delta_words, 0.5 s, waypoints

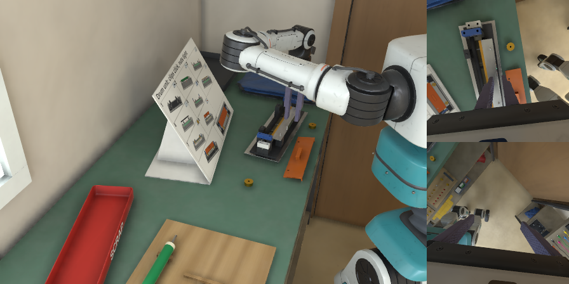R 788 461 1175, 0 100 0, 96 0 28, 128. L 256 703 1211, 0 100 0, 90 0 -43, 22. Base. Camera 782, 0 55 83, 100 -1 0

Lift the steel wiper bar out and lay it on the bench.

R right 0 L down 14 away 1 tipaway 0 B500500500
